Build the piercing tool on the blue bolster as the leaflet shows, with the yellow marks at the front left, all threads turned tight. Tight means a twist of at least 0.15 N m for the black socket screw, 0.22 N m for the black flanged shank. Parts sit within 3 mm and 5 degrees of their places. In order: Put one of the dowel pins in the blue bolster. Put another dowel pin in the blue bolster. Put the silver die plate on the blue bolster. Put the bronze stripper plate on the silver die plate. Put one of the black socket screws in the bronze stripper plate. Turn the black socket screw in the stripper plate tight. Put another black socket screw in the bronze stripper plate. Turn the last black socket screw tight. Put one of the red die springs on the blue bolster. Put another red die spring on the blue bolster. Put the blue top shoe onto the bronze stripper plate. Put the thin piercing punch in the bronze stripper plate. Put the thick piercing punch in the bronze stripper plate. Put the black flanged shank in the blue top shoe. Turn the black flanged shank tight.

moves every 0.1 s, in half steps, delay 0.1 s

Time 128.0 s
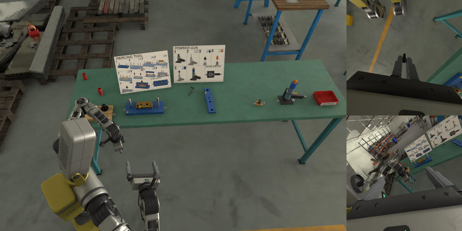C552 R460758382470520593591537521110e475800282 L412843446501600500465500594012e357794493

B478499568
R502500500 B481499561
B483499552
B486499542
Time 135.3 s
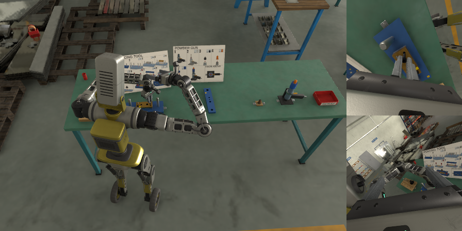C552 R470758526420520556559537572110e542800456 L455857557501600499433500426012e382800559

L500512500
L500510500
hold
hold
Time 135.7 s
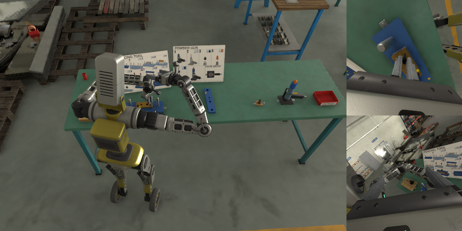C552 R470758526420520556559537572110e542800456 L455860557501600499433500426012e382801559

hold
hold
hold
L500500498
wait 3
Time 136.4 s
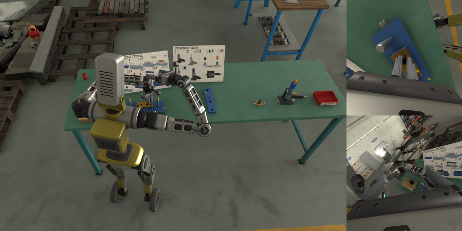C552 R470758526420520556559537572110e542800456 L455860557501600499433500426012e382802559

L500508498
L500518498
L500526498
L500526500
L500520500
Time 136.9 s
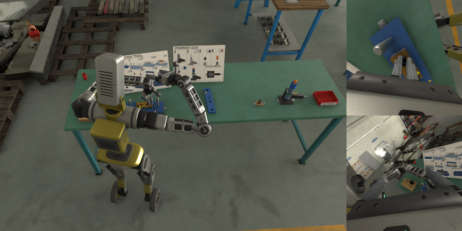C552 R470758526420520556559537572110e542800456 L455864557501600499433500426012e383803559

L500514500
L500508500
hold
hold
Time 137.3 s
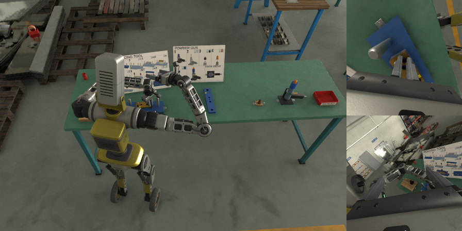C552 R470758526420520556559537572110e542800456 L455867557501600499433500426012e383805559

L500500498500546500500
L500500498500592500500e502490500
L500500500500608500500
L500500500500610498500
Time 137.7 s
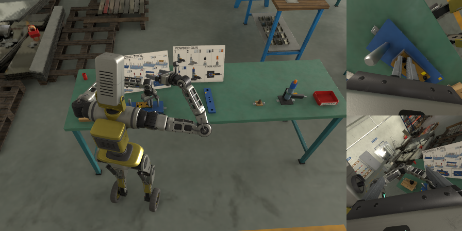C552 R470758526420520556559537572110e542800456 L455867557501600499413500451012e383804559

L500500500502610498500
L500500500502610498500e504492500
L502500498500610498500
L502500498500610498500
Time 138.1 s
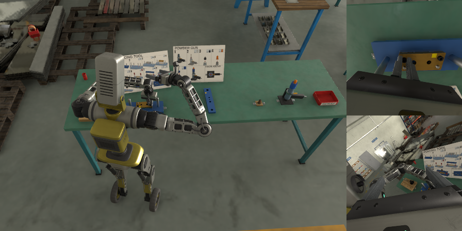C552 R470758526420520556559537572110e542800456 L455867557500600499405501531012e383803559

L502500498500610498500e500490502
L502500498500610498500
L502500498502610498500
L502500498502610498500
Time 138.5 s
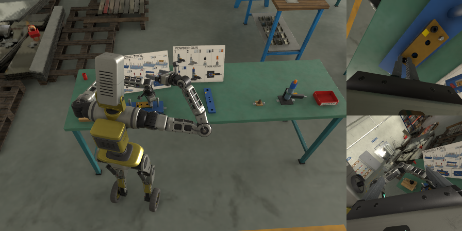C552 R469758526420520556559537572110e542800456 L455867557500600499458501591012e383802559

L502500498500610498500e502492500
L502500498500612498500
L502500498500612498500
L502500496500610498500
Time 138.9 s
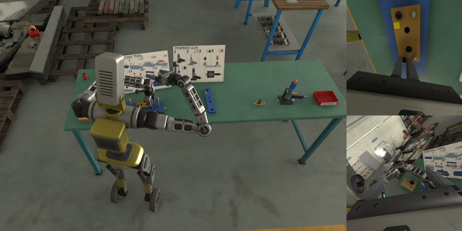C552 R470758526420520556559537572110e542800456 L455867557500600500539500592012e383800559

L502500496502610498500e502494500
L502500496502610498500
L500500496500610498500
L500500496500610498500e498496502
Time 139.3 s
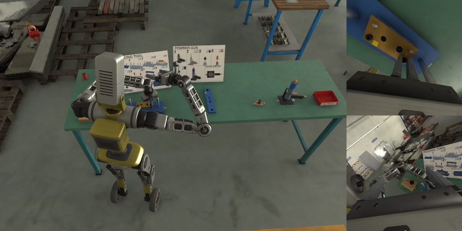C552 R470758526420520556559537572110e542800456 L455867557501600500594499534012e384800559

L500500496500612498500
L500500496500612498500
L500500496500610500500
L500500496500610500500e500492500
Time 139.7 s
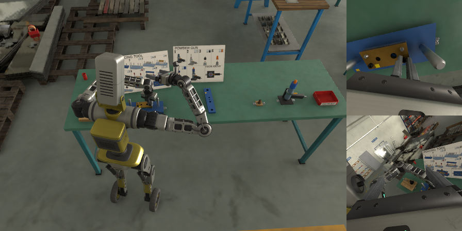C552 R470758526420520556559537572110e542800456 L455867557501600500588499453012e383799559

L500500496500610498500
L500500498500602500500
L500500498500564500500
L500500498500524500500
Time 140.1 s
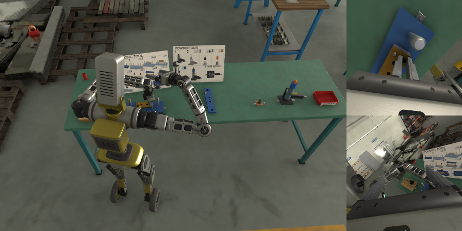C552 R470758526420520556559537572110e542800456 L455867557501600500528499404012e384799559

hold
hold
L500500498498500500510
L500500498498500500507
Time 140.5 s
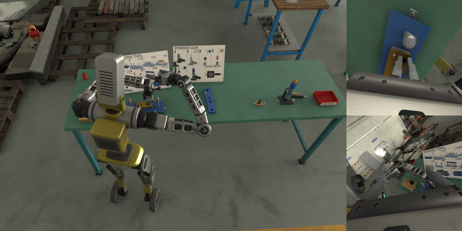C552 R470758526420520556559537572110e542800456 L455867557501600500517499402012e384799559

L500500498500498500500
hold
L500500502500492500500
L500500502500456500500
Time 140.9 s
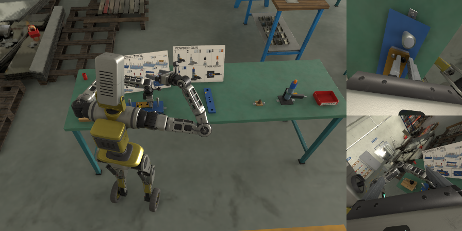C552 R470758526420520556559537572110e542800456 L455867557501600499518499402019e384799559

L498500500500416500500e502498500
L500500500500398502500
L500500500500394502500
L500500498498394500500e502502500
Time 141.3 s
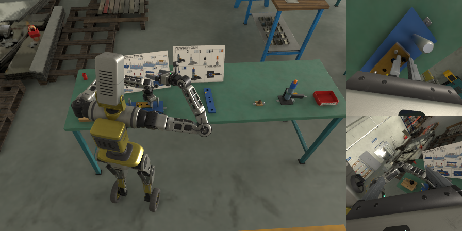C552 R470758526420520556559537572110e542800456 L455867557501600500564499423019e384799559

L500498500498394500500
L500498502500394502500
L500500500500394502500e500498500
L500500500500394500500
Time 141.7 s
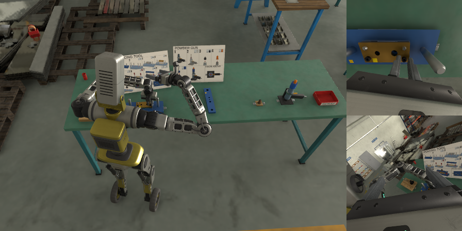C552 R470758526420520556559537572110e542800456 L455867557501600499600499492019e383800559

L500500500500394500500
L500500500498394502500
L500500500498394502500e504504498
L500498500500394500500
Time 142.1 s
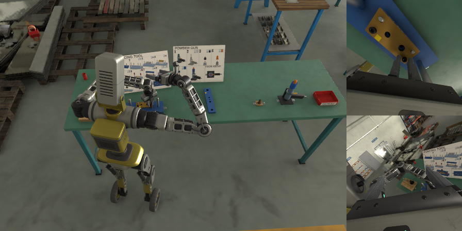C552 R470758526420520556559537572110e542800456 L455867557501600500575500566019e383800559

L500500500500394500500e502500500
L500500500498394502500
L500498500498394502500
L500498500500394500500
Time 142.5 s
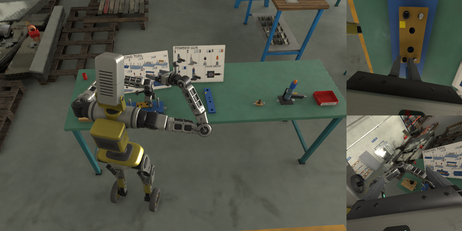C552 R469758526420520556559537572110e542800456 L455867557500600500505500600019e384801559

L500500500500394500500e500502500
L500500500498392500500
L500500500498392502500
L498500500498394502500e500502500
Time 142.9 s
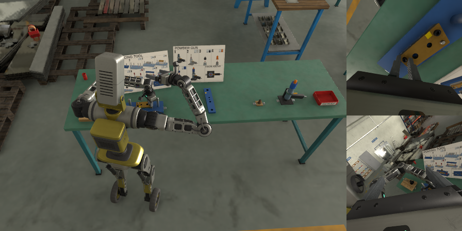C552 R470758526420520556559537572110e542800456 L455867557501600499432501573019e383802559

L500500500500394500500
L500500500500394500500
L500500500500394502500
L500500500500394502500e498500500
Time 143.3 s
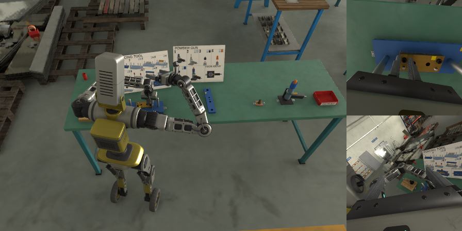C552 R470758526420520556559537572110e542800456 L455867557501600499400501503019e383803559

L500498498498394500500
L500498500498394500500
L500500500500402502500
L500500500500438502500
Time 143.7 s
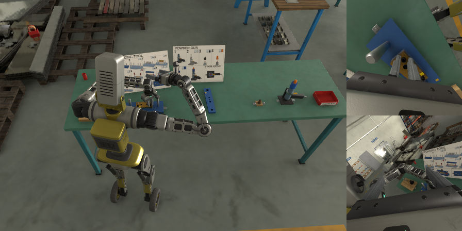C552 R470758526420520556559537572110e542800456 L455867557501600499428500430019e383804559

L502500500500478500500
hold
L500500500500500500481
hold
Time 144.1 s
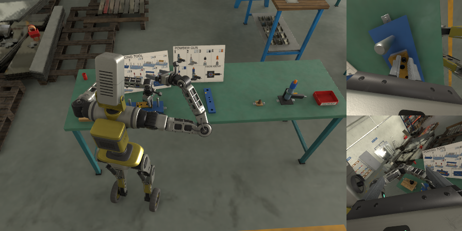C552 R470758526420520556559537572110e542800456 L455867557501600499450499413019e383805558

hold
hold
L500500498500508500500
L500500498500546500500e498488502
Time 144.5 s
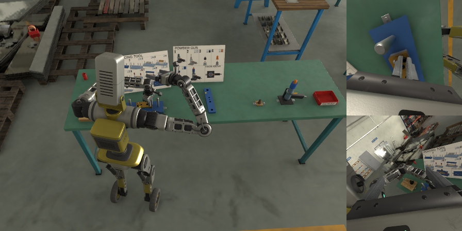C552 R470758526420520556559537572110e542800456 L455867557501600499450499413010e383805558

L500500498500584498500
L500500498500602498500
L500500500500606500500
L500500500500606500500
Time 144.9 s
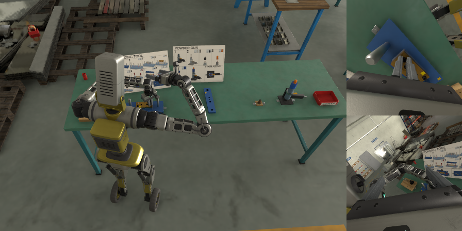C552 R470758526420520556559537572110e542800456 L455867557501600499414500450010e383804559

L500500500500606498500e498488502
L500500500500606498500
L500500500502606498500
L502500500502606498500
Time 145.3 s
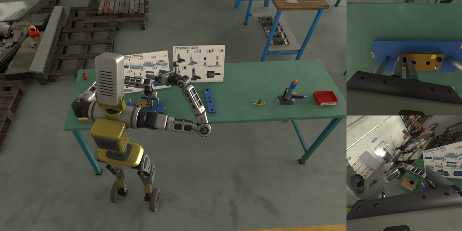C552 R470758526420520556559537572110e542800456 L455867557500600499404500527010e383802559

L502500500500608498500e504492500
L502500500500608498500
L502500500502606498500
L502500498500606498500
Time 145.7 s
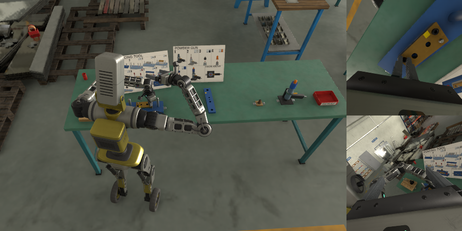C552 R469758526420520556559537572110e542800456 L455867557500600499452501588010e383801559

L502500498500606498500e504494500
L502500498500606498500
L502500498500606498500
L502500498500606498500
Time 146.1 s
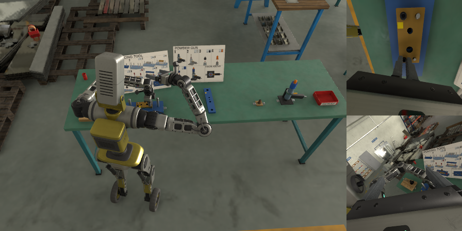C552 R470758526420520556559537572110e542800456 L455867557500600500529500596010e383800559

L502500496500606498500e502494500
L502500496500608498500
L502500496500608498500
L502500496500606498500
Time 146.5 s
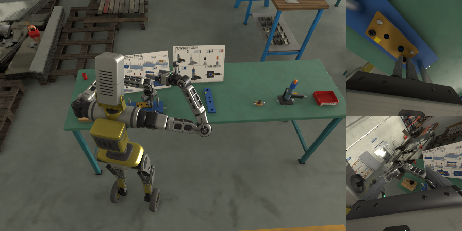C552 R470758526420520556559537572110e542800456 L455867557501600500589500546010e383800559

L502500496500606498500e502496500
L500500496500606498500
L500500496500606498500
L500500496500608498500e502498500
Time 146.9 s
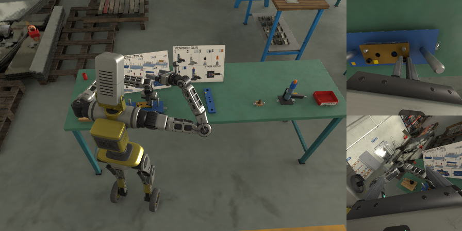C552 R470758526420520556559537572110e542800456 L455867557501600500595499468010e384799559

L500500496500608498500
L500500496500606500500
L500500496500598500500e500496500
L498500496500562500500
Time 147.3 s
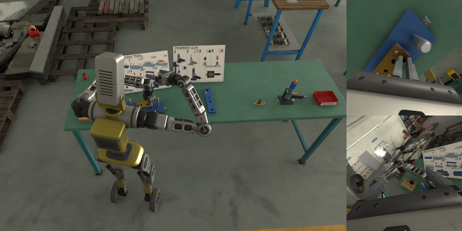C552 R470758526420520556559537572110e542800456 L455867557501600500543499410010e384799559

hold
L498500498498504500500
hold
hold
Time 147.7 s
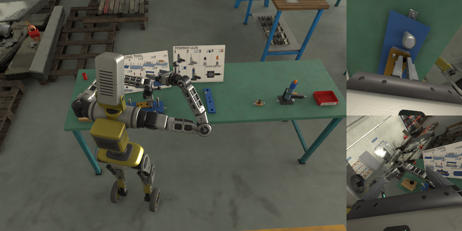C552 R470758526420520556559537572110e542800456 L455867557501600499517499401010e384798559

L498500498500498500510
L498500498500498500509
hold
L500500500
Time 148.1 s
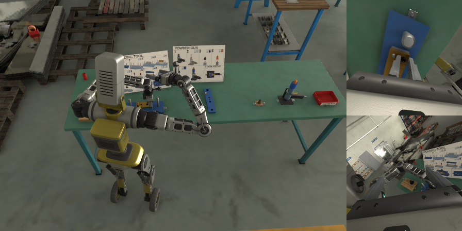C552 R470758526420520556559537572110e542800456 L455867557501600500517499401019e383798559

L500500500498492502500
L500500500498456502500
L500500500500416500500
L500500500500398500500e502500500
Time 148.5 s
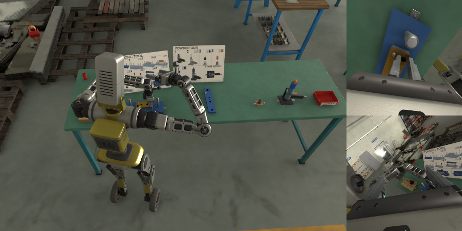C552 R470758526420520556559537572110e542800456 L455867557501600499530499405019e384799559

L500500500500394502500
L500500500500394502500
L500500500500394500500e502502500
L500500500498392500500
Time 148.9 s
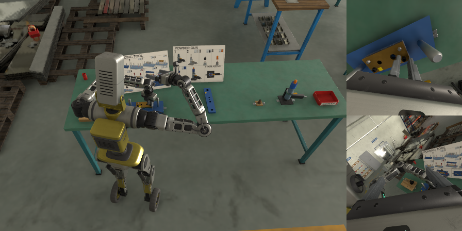C552 R470758526420520556559537572110e542800456 L455867557501600500589499453019e384799559

L500500500498392500500
L500502500500394502500e500498500
L500500502500394502500
L500498500500394502500
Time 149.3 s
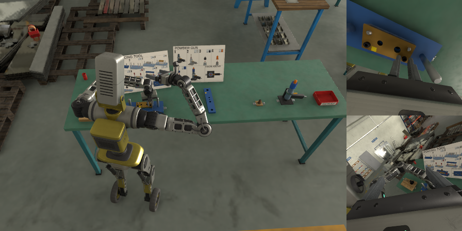C552 R469758526420520556559537572110e542800456 L455867557501600500595499531019e383800559

L500500500498394500500
L500502500498394500500e498500500
L500500500500394502500
L500498500500394502500
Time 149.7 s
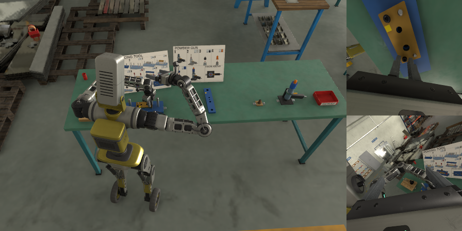C552 R470758526420520556559537572110e542800456 L455867557501600499544500590019e383800559

L500500500498394500500
L500500500500394500500
L500500500500394502500e504500498
L500500498498394502500
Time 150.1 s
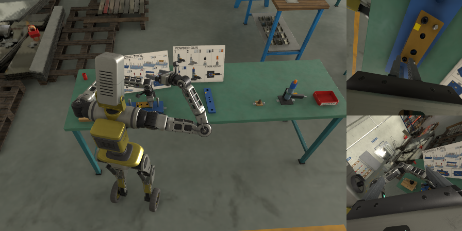C552 R469758526420520556559537572110e542800456 L455867557501600500466500594019e383802559

L500500500498392500500
L498502500500392500500e496502502
L500500500500394500500
L500498500500394502500
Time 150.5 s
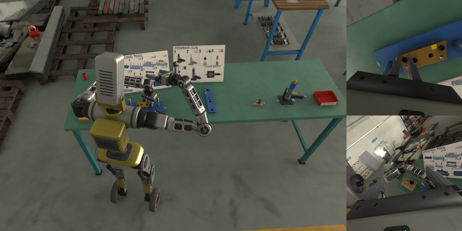C552 R469758526420520556559537572110e542800456 L455867557500600499409501541019e383802559

L500500500498394502500
L502500500498394500500
L500500500500394500500e498502500
L500500500500394500500
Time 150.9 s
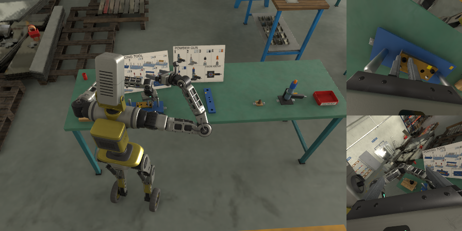C552 R470758526420520556559537572110e542800456 L455867557500600499407500464019e383804559

L500500500500400500500
L500502500500438502500
L500500500500478500500
hold
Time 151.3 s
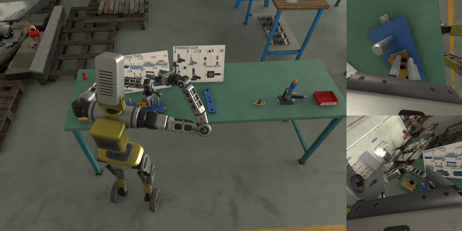C552 R470758526420520556559537572110e542800456 L455867557501600499449500414019e383805558

L500500500500500500481
hold
hold
hold
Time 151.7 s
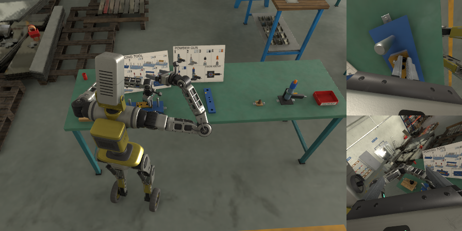C552 R470758526420520556559537572110e542800456 L455867557501600499451500413011e383805558

L498500498498508500500
L498500498500546500500
L498500498500584500500e502488502
L500500500500602500500
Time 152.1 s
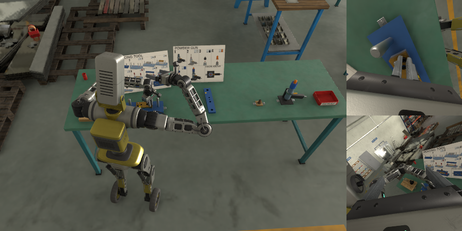C552 R470758526420520556559537572110e542800456 L455867557501600499432500427011e383805558

L500500500500606500500
L500500500500608500500
L500500500502608498500e500490502
L500500500502606498500
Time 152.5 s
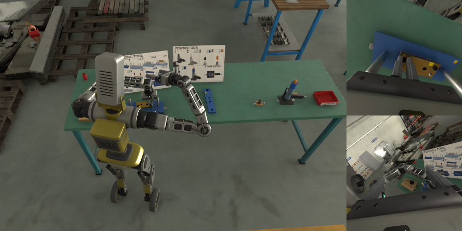C552 R470758526420520556559537572110e542800456 L455867557500600499400500497011e383804559

L500500500500606498500
L502500500500606500500
L502500500500606498500e504490500
L502500500500606498500
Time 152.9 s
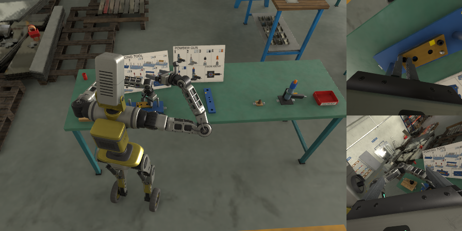C552 R469758526420520556559537572110e542800456 L455867557500600499428500569011e383802559

L502500500500606498500
L502500498502606498500
L502500498502608498500e502496500
L502500498500608498500
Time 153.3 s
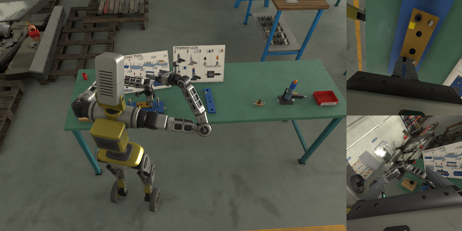C552 R469758526420520556559537572110e542800456 L455867557500600500499500600010e383801559

L502500498500606498500
L502500498500606498500e504494500
L502500498500606500500
L502500498500606498500
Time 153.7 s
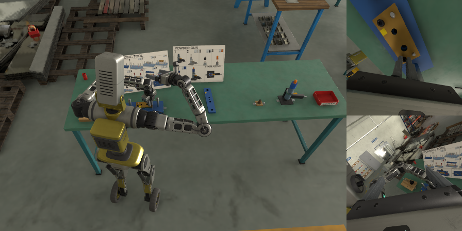C552 R469758526420520556559537572110e542800456 L455867557501600500571500570010e383800559

L502500498500606498500e502498500
L502500496500608498500
L502502496500608498500
L500502496500606498500e498492502
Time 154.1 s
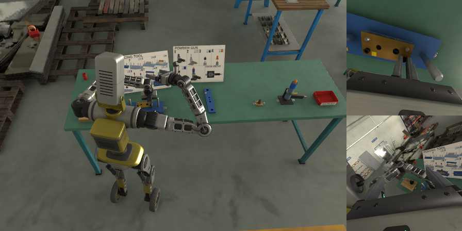C552 R469758526420520556559537572110e542800456 L455867557501600500600499498010e384800559

L500502496500606498500
L500500496500606498500
L500500496500606498500
L500500496500608498500e500498500
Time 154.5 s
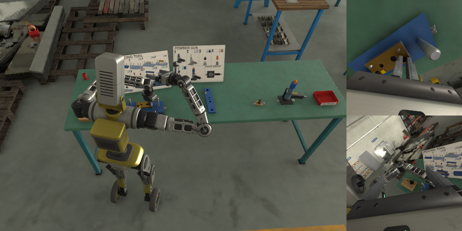C552 R470758526420520556559537572110e542800456 L455867557501600500568499427010e384799559

L500500498500600498500
L500500498500562500500
L500500498500522500500
hold
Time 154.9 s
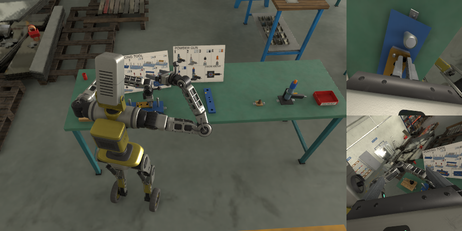C552 R470758526420520556559537572110e542800456 L455867557501600500517499402010e384799559

hold
L500500498498500500510
L500500498498500500509
hold
hold
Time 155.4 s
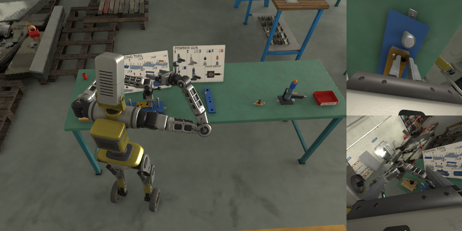C552 R470758526420520556559537572110e542800456 L455867557501600499517499401019e384799559

L500500500500476500500
L500500500500432500500
L500500500500404502500e498498500
L500502500500396502500
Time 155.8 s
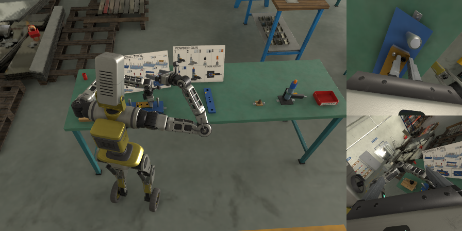C552 R470758526420520556559537572110e542800456 L455867557501600499539499408019e383799559

L500500500500394502500
L500500500500392500500e502498500
L500500500500394500500
L500500500498394500500
